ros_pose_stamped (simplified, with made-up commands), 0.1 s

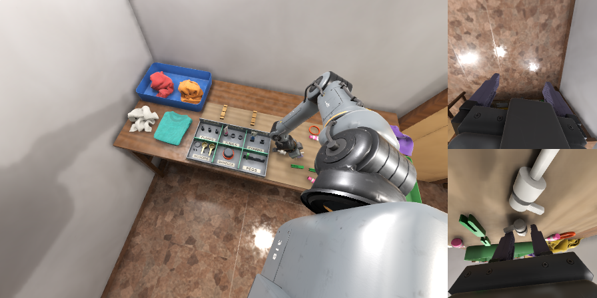R 8 -616 33, -53 -39 -75, 59 -81 0, 36. L 300 400 179, 0 0 -100, 100 0 0, 94. Base. Camera 190 -54 931, 21 -38 -90, -87 -48 0
right_pose: {position: {x: 0.0077, y: -0.6163, z: 0.0328}, orientation: {x: 0.890, y: 0.292, z: -0.332, w: 0.110}}
right_gripper: {position: 0.0356}
left_pose: {position: {x: 0.3000, y: 0.3999, z: 0.1791}, orientation: {x: 0.707, y: 0.707, z: 0.002, w: 0.000}}
left_gripper: {position: 0.0940}
base: {forward: 0.0000, left: 0.0000, turn_left: 0.000}

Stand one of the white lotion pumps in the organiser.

right_pose: {position: {x: 0.0078, y: -0.6165, z: 0.0306}, orientation: {x: 0.891, y: 0.292, z: -0.331, w: 0.110}}
left_pose: {position: {x: 0.3000, y: 0.4000, z: 0.1791}, orientation: {x: 0.707, y: 0.707, z: 0.002, w: 0.000}}
base: {forward: 0.0000, left: -0.0001, turn_left: 0.000}
